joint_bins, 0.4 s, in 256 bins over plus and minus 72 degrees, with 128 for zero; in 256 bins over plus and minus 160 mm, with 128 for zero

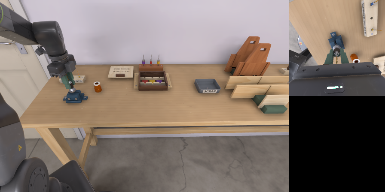R joints 27 30 94 0 57 117, 425 -261 949, 0 0 -100, 58 -81 0, 21. Torso joints 433. Base. Camera -192 -136 1362, 54 -51 -67, -68 -73 1

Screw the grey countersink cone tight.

128 128 128 128 128 206 25 128 128 128 128
